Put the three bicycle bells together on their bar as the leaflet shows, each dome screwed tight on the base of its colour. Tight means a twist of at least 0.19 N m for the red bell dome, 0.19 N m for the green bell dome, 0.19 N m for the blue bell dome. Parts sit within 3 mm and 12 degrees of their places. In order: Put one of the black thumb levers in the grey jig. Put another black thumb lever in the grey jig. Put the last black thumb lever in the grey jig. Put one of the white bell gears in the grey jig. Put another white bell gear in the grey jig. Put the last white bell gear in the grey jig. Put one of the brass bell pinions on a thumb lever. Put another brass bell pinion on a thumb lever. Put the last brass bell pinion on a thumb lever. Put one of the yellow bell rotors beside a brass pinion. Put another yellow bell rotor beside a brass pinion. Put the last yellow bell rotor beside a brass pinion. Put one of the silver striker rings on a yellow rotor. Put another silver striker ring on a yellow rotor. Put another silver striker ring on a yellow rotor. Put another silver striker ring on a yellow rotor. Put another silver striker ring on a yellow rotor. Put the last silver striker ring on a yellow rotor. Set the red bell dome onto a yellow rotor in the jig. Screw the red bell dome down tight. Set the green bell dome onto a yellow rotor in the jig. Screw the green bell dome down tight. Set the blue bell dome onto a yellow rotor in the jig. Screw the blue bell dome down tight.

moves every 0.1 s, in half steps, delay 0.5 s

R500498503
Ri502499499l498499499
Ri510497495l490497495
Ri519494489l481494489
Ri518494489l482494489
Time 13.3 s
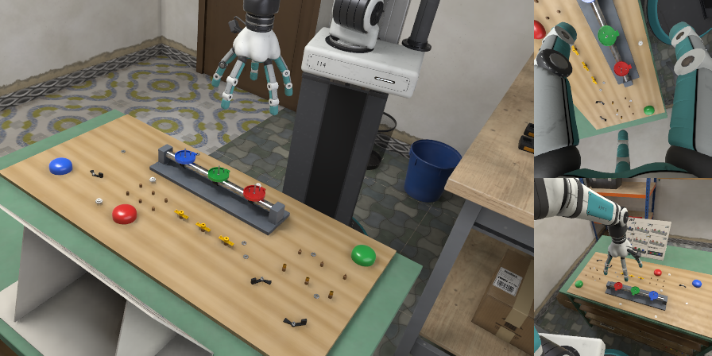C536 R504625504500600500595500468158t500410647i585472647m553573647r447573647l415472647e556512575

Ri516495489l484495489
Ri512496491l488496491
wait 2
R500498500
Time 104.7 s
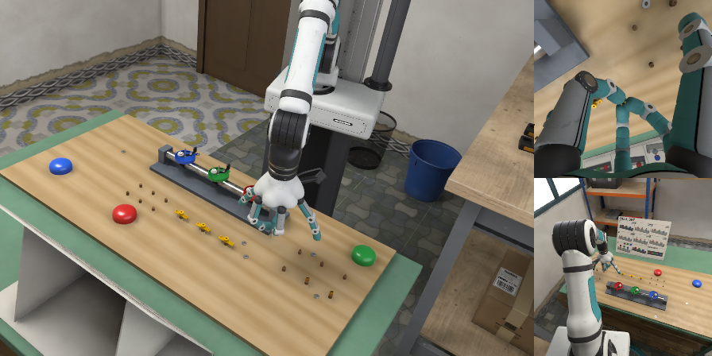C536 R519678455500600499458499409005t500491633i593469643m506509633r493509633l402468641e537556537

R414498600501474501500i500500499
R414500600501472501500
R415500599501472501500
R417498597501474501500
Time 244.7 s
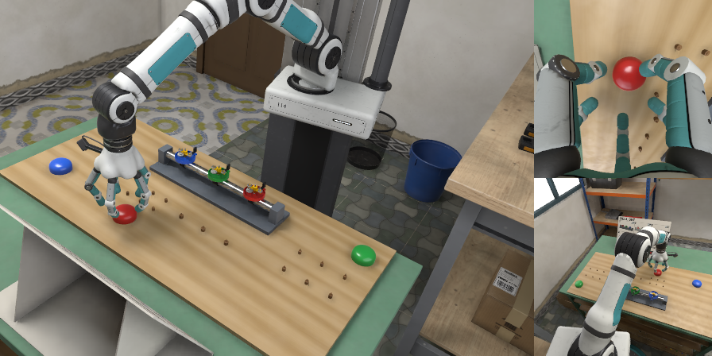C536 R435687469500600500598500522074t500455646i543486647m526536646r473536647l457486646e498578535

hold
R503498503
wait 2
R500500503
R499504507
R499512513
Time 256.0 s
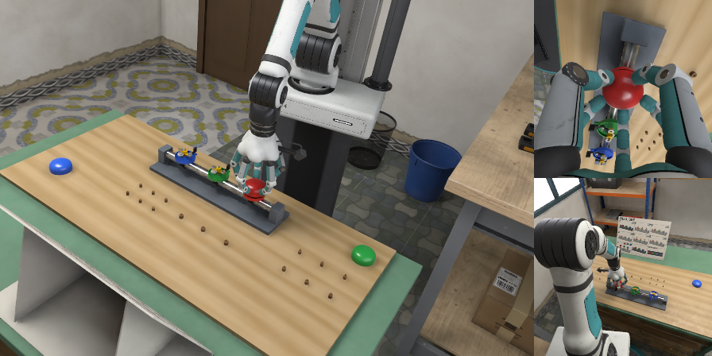C536 R512680489500600500400500491048t500468646i530490646m519526646r481526646l469490646e537546558

R500502503500608500500
R500502503500608500500
R500502503500604500500
R499502501500586500500
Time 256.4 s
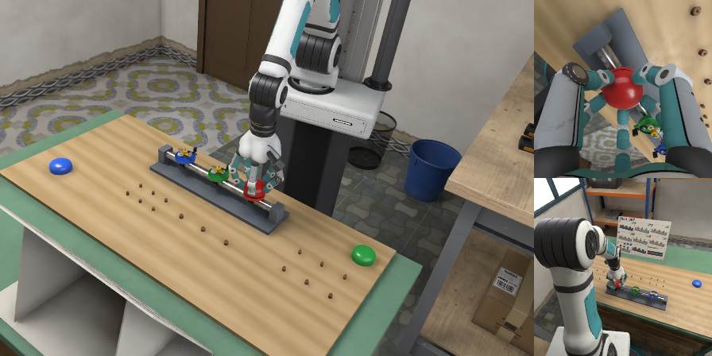C536 R512680489500600500423500564048t500468646i530490646m519526646r481526646l469490646e537546557

R499502501500562500500t500513494i484507493r509485493
R500502503500534500500
hold
hold
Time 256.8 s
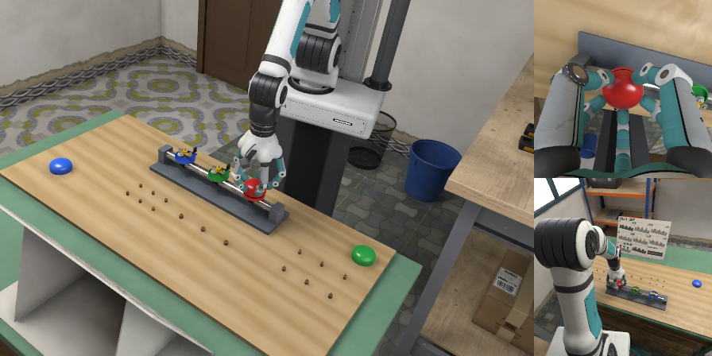C536 R512680489500600500490500599048t500468646i530490646m519526646r481526646l469490646e537546558

R499498501
hold
hold
hold
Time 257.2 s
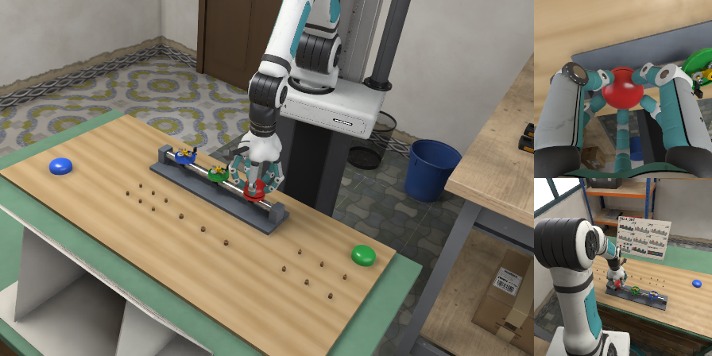C536 R512680489500600500519500598048t500468646i530490646m519526646r481526646l469490646e537546558

R500500503t500511496i486506494m491487494r508487494l514503494
R500502503500496500500t500505499i494503498m496494498r504495498l506501498
R500502503500492500500t500499500i500500501m500501500r500500501l499500500
R500502503500486500500i501500500r500501500
R500502503500472500500m501500500
R500502503500456500500t500499500i501500500m501500500r500501500l499500500
R499502501500430500500t500498500i502499500m502501500r499502500l498500500
R499502501500406500500t500495500i505498500m504504500r496505500l495499500
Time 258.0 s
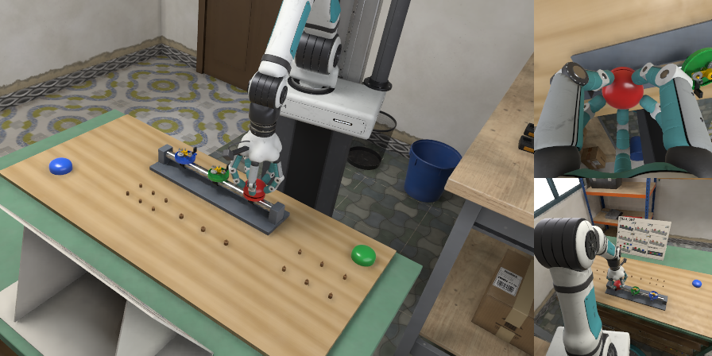C536 R512680489500600500517500599049t500468646i531490646m519527646r481526647l469489646e537546558

R500500503500396500500t500494500i506498500m504504500r496506499
R500498503500396500500t500496500i504499500m502503500
R500498503500394500500r500502500
R499498501499394499500r501500500
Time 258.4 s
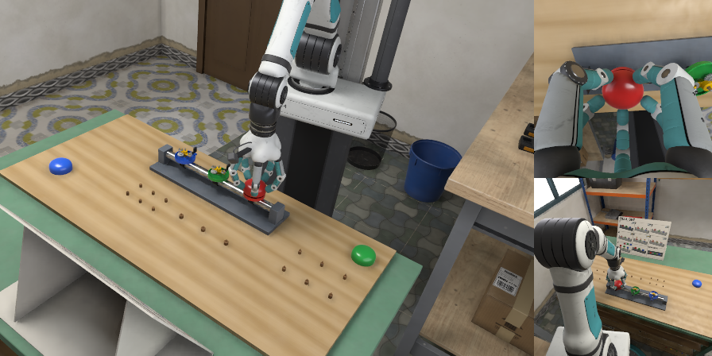C536 R512680489500600500492500600052t500466646i532490647m520528646r480527647l467489646e537546557

R499498501499394499500
R497498503500396500500
R499500504500396500500
R500500503500394500500
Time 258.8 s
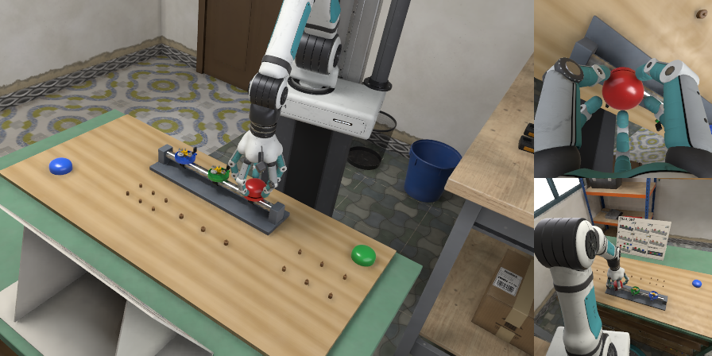C536 R512680489500600500425500567064t500460646i538488647m523532646r476533646l463488646e537546557

R499498501500394500500
R499498501500396500500
R499498501500396500500
R500498503500394500500
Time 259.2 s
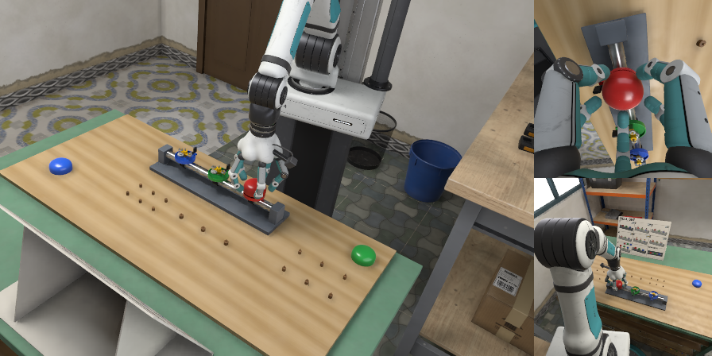C536 R512680489500600500400500495064t500460646i538488647m523532646r477533646l462488646e537546557

R500498503500394500500
R500498503500396500500
R499498501500396500500
R499498501500394500500
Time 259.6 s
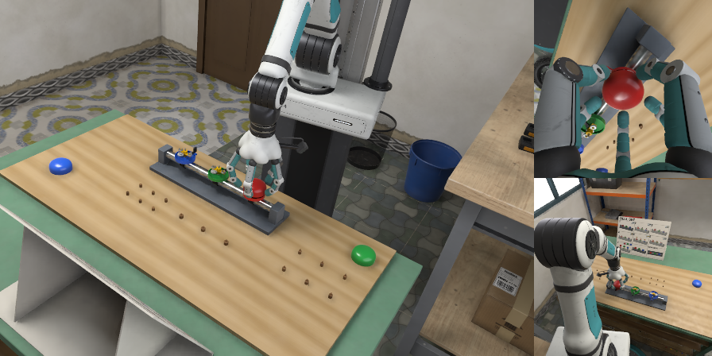C536 R512680489500600500433500426064t500460646i538488647m523532646r477533646l462488646e537546557

R499500501500394500500
R500500503500396500500
R500498503500396500500
R500498503499394499500
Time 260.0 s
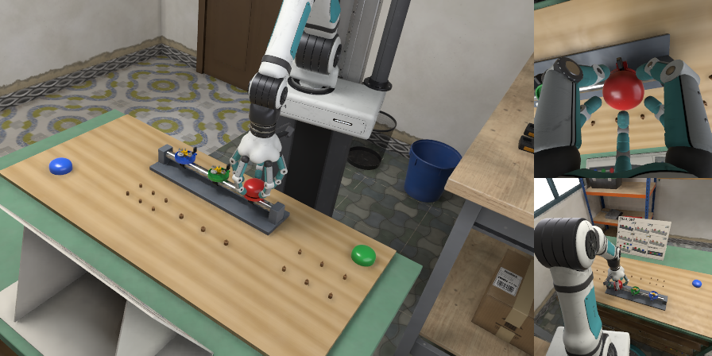C536 R512680489500600500504500400064t500460646i538488647m523532646r477533646l462488646e537546557

R499498501499394499500
R499498501500396500500
R500498503499396501500
R500498503499394501500
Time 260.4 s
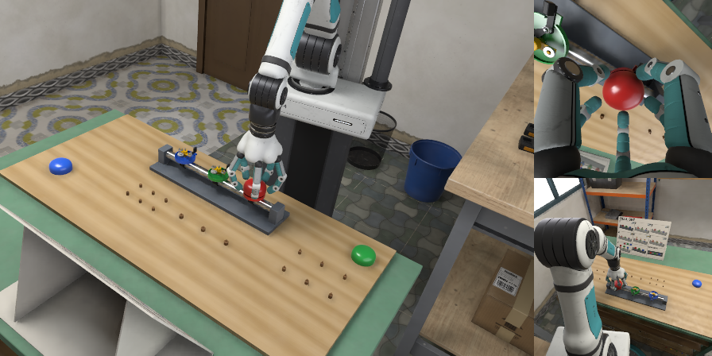C536 R512680489500600500573500432064t500460646i538488647m523532646r477533646l462488646e537546557

R499498504500394500500
R499498501500398500500
R499498501500418500500
R500498503500440500500
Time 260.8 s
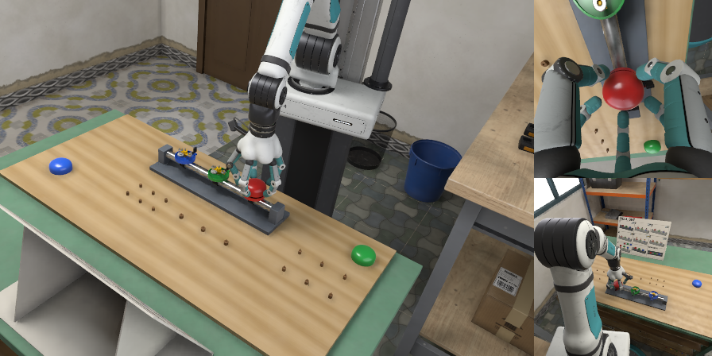C536 R512680489500600500600500503064t500460646i538488647m523532646r477533646l462488646e537546557

R500500503500468500500
hold
R499498501
R499498501500500500500
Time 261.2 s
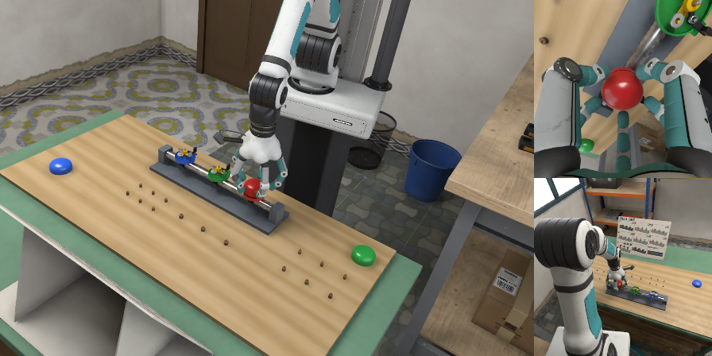C536 R512680489500600500571500571064t500460646i538488647m523532646r477533646l462488646e537546557

Rt500501500i498500500m499499500r500499500l501500500
R500498503499504499500t500505500i495501500m497496500r502496500l504501500
R500498503499508499500r504493500
R499498504500518500500t500504500i495502500m497496500r502497500l504501500
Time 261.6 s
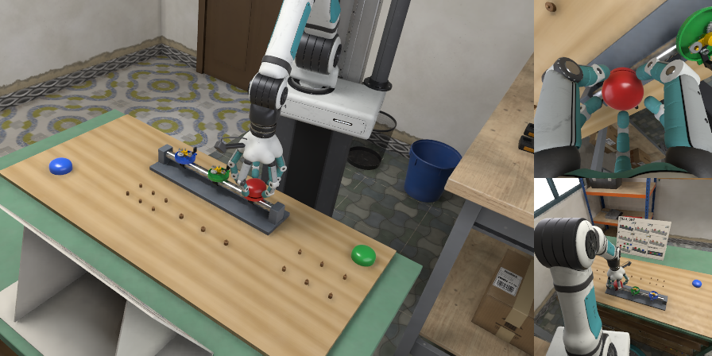C536 R512680489500600500555500584064t500460646i538488647m523532646r477533646l462488646e537546557

R497498503500528500500t500504500i495502500m497496500r503497500l504501500
R499498501500544500500t500504500i500501500r500501500l504501500
R499498501500564500500t500500501i499501499m500499500r500499500l499500500
R500500503500584500500t500504498i492503497m496494497r504493497l506502498
R500500503500596500500t500509496i484505494m491488494r509486494l513504495
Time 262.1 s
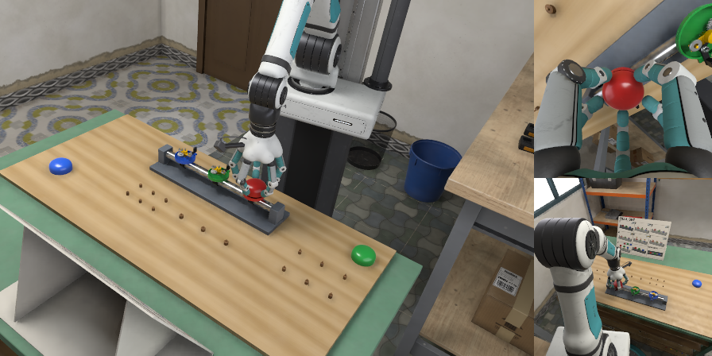C536 R512680489500600500560500580054t500465646i534489647m520528646r479528646l466489646e537546557

R499498501500602500500t500513494i481506492m488484491r511483492l518506492
R499498501500604500500l517505493
R499498501500606500500m489486492
R499498501500606500500m489486493
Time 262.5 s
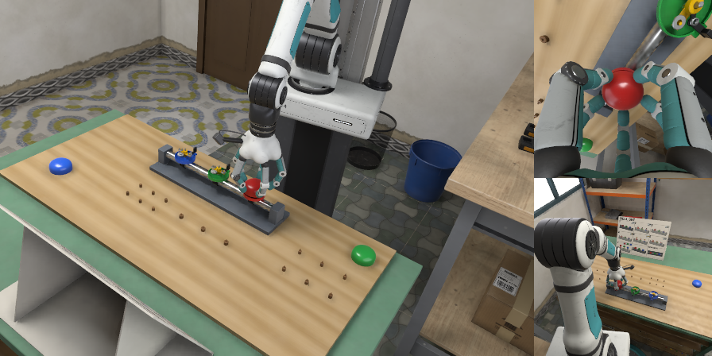C536 R512680489500600500589500545053t500466647i532490646m520527647r480529647l467490646e537546557

R499498501500606500500i483505493
R499498501500604500500
R499498501500604500500
R499498501500604500500
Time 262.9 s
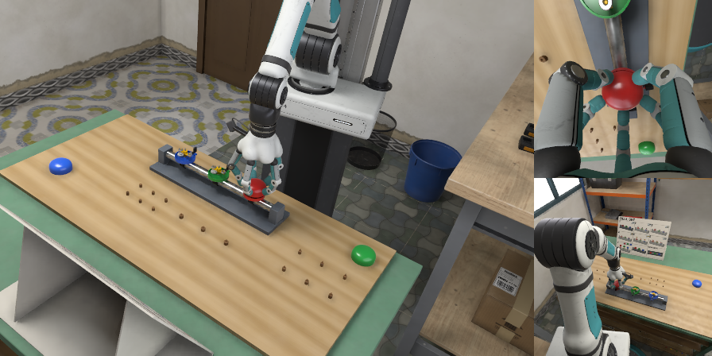C536 R512680489500600500596500471049t500467646i531490646m519526646r481527646l469490646e537546557

R497498503500606500500
R497498503500606500500
R497498503500604500500
R497498503500604500500
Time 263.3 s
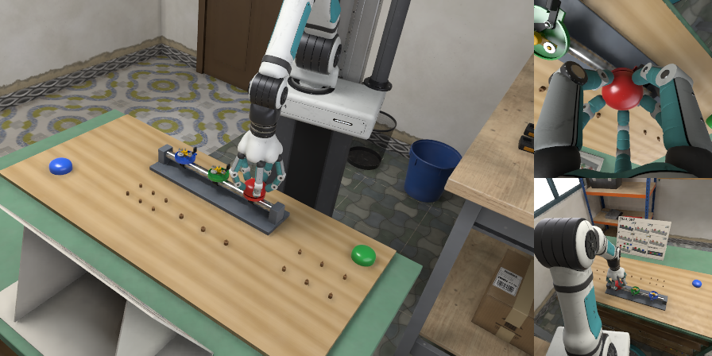C536 R512680489500600500548500412049t500467646i531490646m519526646r481527646l469490646e537546557

R497498503500604500500
R499498504500606500500
R499498504500606500500i482504493l515506494
R499498504500604500500
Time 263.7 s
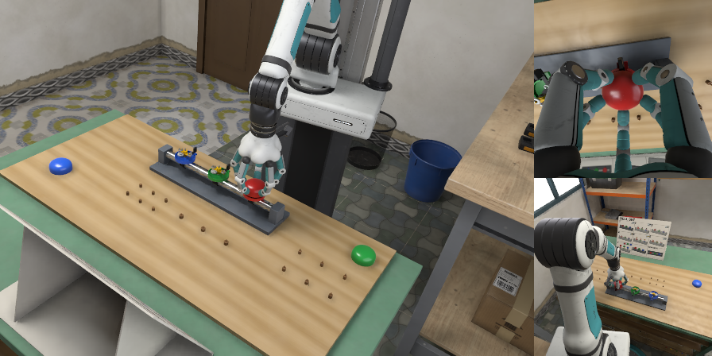C536 R512680489500600500473500404049t500467646i531490646m519526646r481527646l469490646e537546557

R499498504500604500500
R499498504500606500500
R499498504500606500500
R499498504500604500500
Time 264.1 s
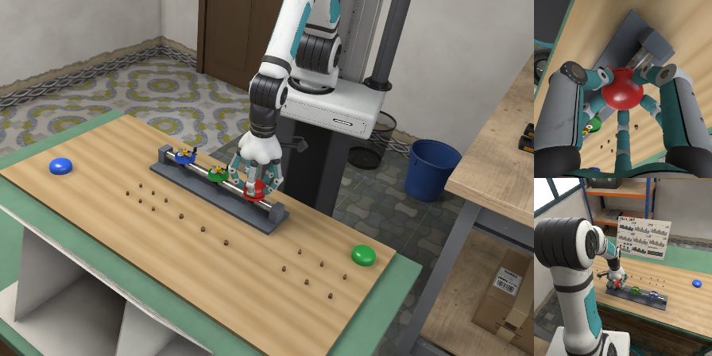C536 R512680489500600500413500451049t500467646i531490646m519525646r481527646l469490646e537546557

R500498503500604500500m488487493r509485493l516506493
R500498503500604500500
R500498503500604500500
R500498503500606500500
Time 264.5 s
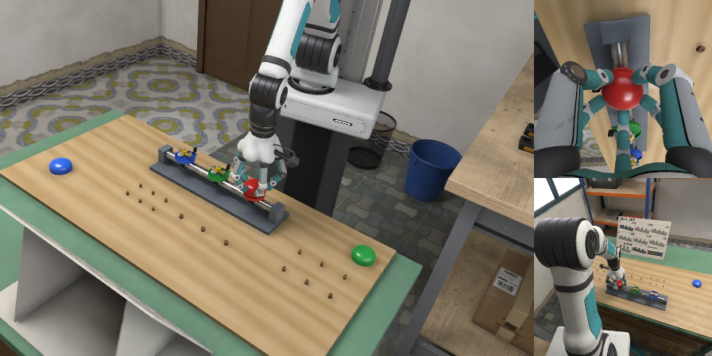C536 R512680489500600500403500526049t500467646i531490646m519525646r481527646l469490646e537546557

R500498503500604500500
R500498503500590500500
R500498503500570500500
R500498503500542500500
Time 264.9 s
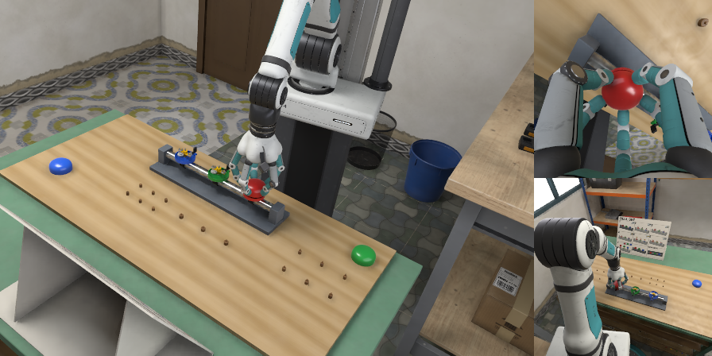C536 R512680489500600500449500586049t500467646i530490646m519525646r481527646l469490646e537546557

R500498503500518500500
hold
hold
R499498501499496499500t500508497i488503496m492492496r506490496l511504496
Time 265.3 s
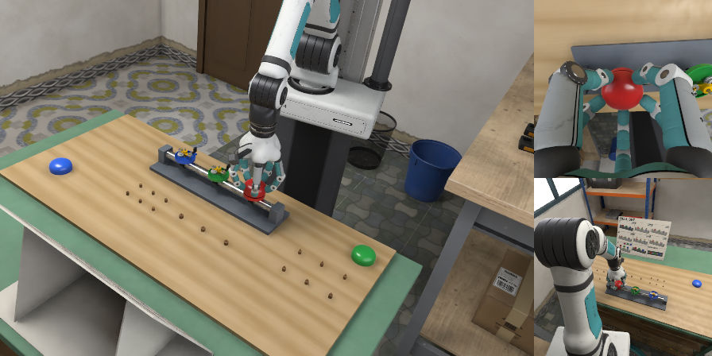C536 R512680489500600500512500599049t500467646i530490646m519525646r481527646l469490646e537546557

R499498501499494499500t500502499i497501499m498498499r501498499l503501499
R500498503500492500500t500499500i500499500m501500500r500501500l499500500
R501498501500486500500i501499500m501500500
R501498501500472500500t500499500m501500500r500501500l499500500
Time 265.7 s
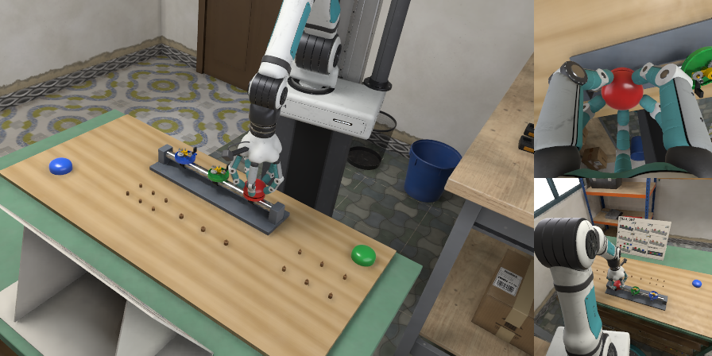C536 R512680489500600500520500598049t500467646i530490646m519525646r481527646l469490646e537546557

R499498501500456500500t500499500i500499500m500501500
R499498501500430500500t500496500i503498500m502503500r498503500l497499500
R499500501500408500500t500497500
R500500503500398500500l497500500
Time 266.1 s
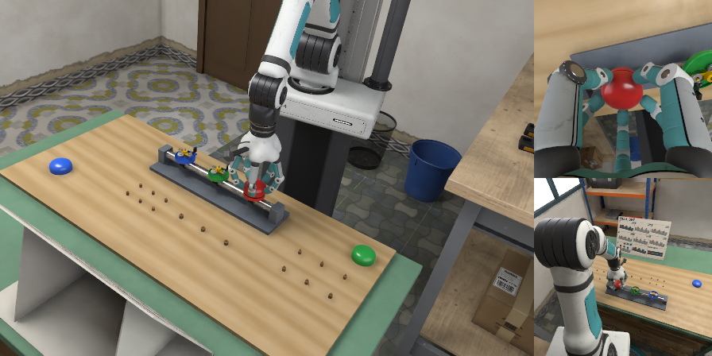C536 R512680489500600500513500599052t500465646i532490647m520527646r480528646l467489646e537546557

R500498503499394499500i502499500m502502500r499501500
R500498503499394499500t500499500i502500500r499501500
R499498501500396500500l499500500
R499498501500396500500m501501500
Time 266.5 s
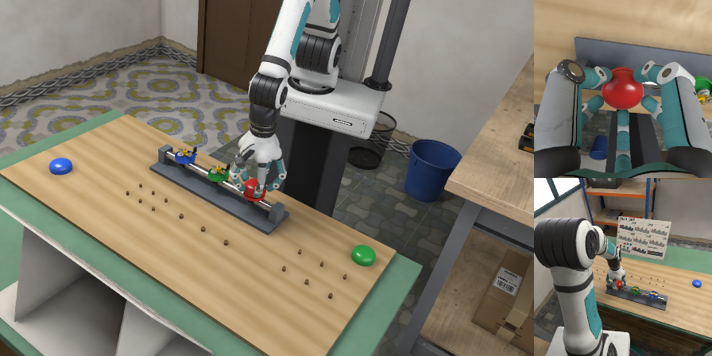C536 R512680489500600500465500594058t500462646i535488647m521529647r479530646l465488646e537546557

R499498501500394500500
R499498504500394500500
R500498503500394500500
R499498501499396499500
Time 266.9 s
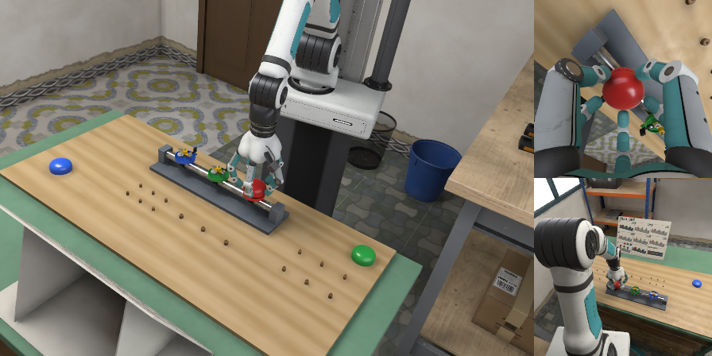C536 R512680489500600500409500542061t500461646i537488647m523531647r478532646l463488646e537546557

R499498501499396499500
R499498501500394500500
R500498503500394500500
R500500503500396500500
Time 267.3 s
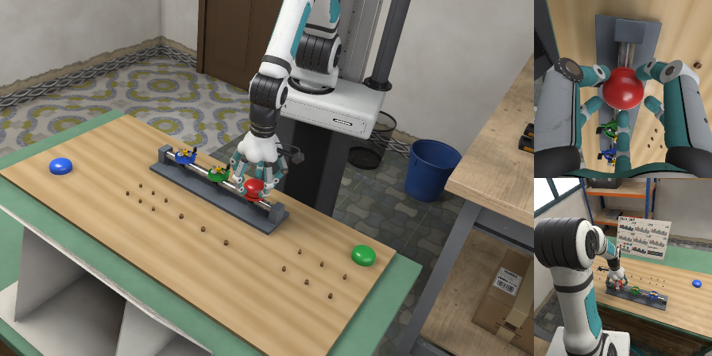C536 R512680489500600500406500466062t500461646i537488647m523532647r477532646l463488646e537546557

R499500504500396500500
R499498501499394501500
R499498501499394501500
R500498503500394500500
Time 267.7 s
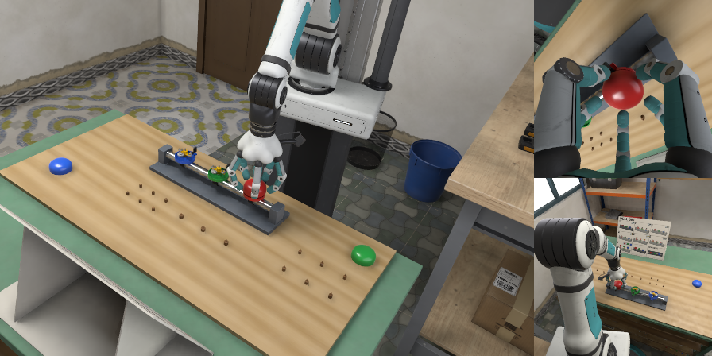C536 R512680489500600500457500410062t500461646i537488647m523532647r477532646l463488646e537546557

R500498503500396500500
R499498501500396500500
R499498501500394500500
R499498501500394500500
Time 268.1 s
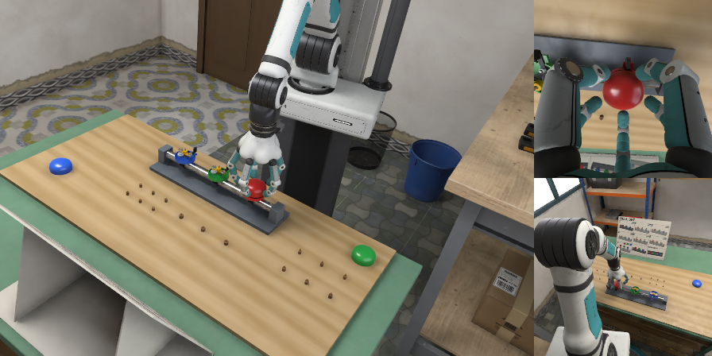C536 R512680489500600500533500406062t500461646i537488647m523532647r477532646l463488646e537546557

R500498503500396500500
R500498503500396500500
R500498503499394501500
R499500501499394501500
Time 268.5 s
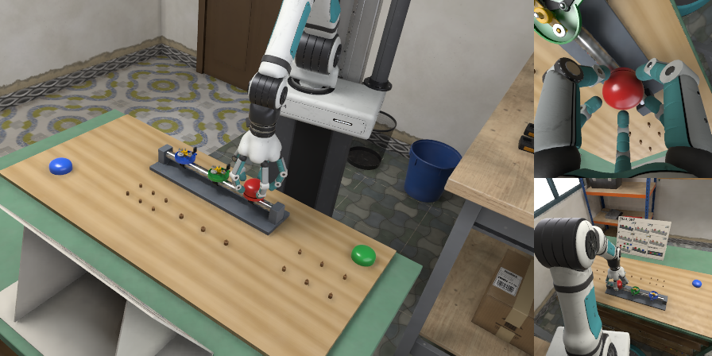C536 R512680489500600500590500456062t500461646i537488647m523532647r477532646l463488646e537546557

R500500503500398500500
R500498503500418500500
R499498501500440500500
R497498503500468500500
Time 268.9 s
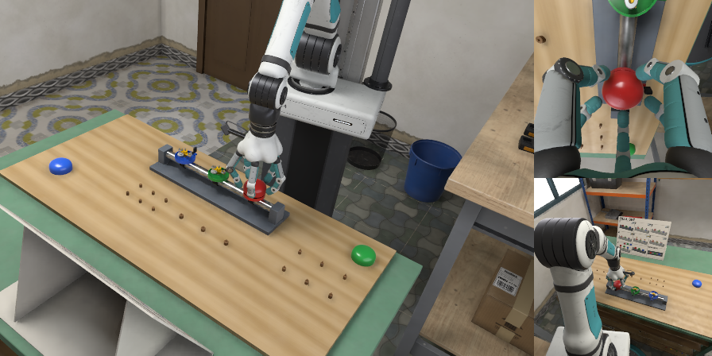C536 R512680489500600500595500532062t500461646i537488647m523532647r477532646l463488646e537546557

hold
R500498503
R500498503499500499500
hold
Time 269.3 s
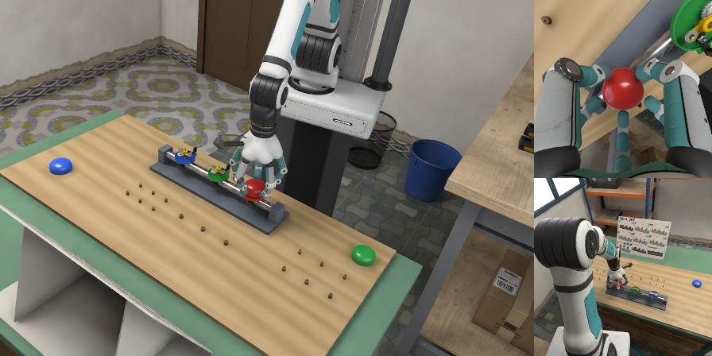C536 R512680489500600500559500581062t500461646i537488647m523532647r477532646l463488646e537546557

R499498501500500500500
hold
hold
R500498503500504500500t500501500i498501500m499499500r500499500l501500500
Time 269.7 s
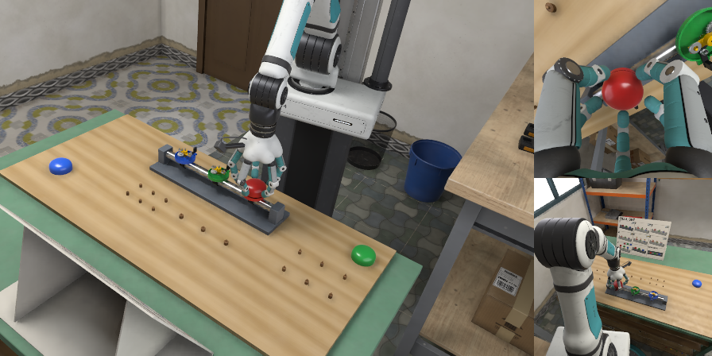C536 R512680489500600500555500584062t500461646i537488647m523532647r477532646l463488646e537546557

R500498503500510500500t500504500i495502500m497496500r502496500l504501500
R500498503500518500500
R499498501500526500500t500504500i495501500m497496500r503496500l504501500
R499498501500544500500t500504500i495501500m497496500r503496500l504501500
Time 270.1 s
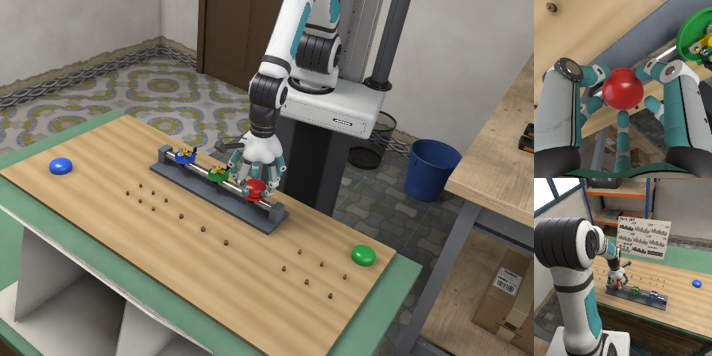C536 R512680489500600500555500584062t500461646i537488647m523532647r477532646l463488646e537546557

R500500503500564500500t500504500l504501500
R500500503499584499500t500501499i496502498m497497498r502497499l502501499
R500500503499596499500t500506497i490504495m493492495r506492496l509503496
R499500501500602500500t500511495i483507492m488487492r510486493l516505493
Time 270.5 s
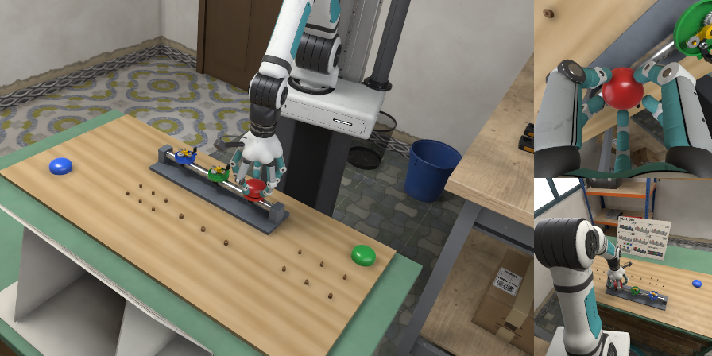C536 R512680489500600500565500576054t500465646i533490647m521528647r479528646l466489646e537546557

R499498501500604500500t500512495i482507492m488486492r511485492l517505492
R499498501500606500500t500511496l517505493
R499498501500606500500
R499498501500604500500
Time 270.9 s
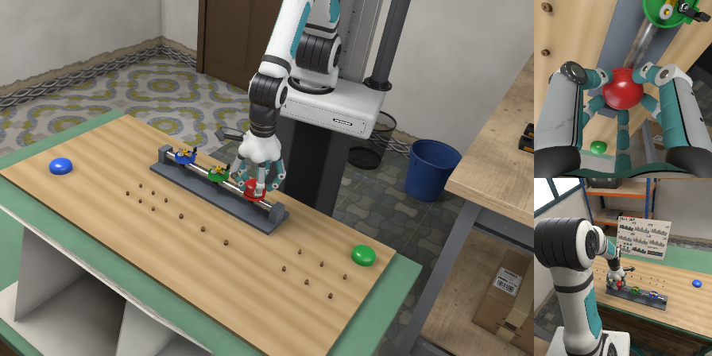C536 R512680489500600500596500528051t500466646i531489647m520526646r480527646l468490646e537546557

R499498501500604500500m488487493
R499498501500606500500
R499498501500606500500
R499498501500604500500
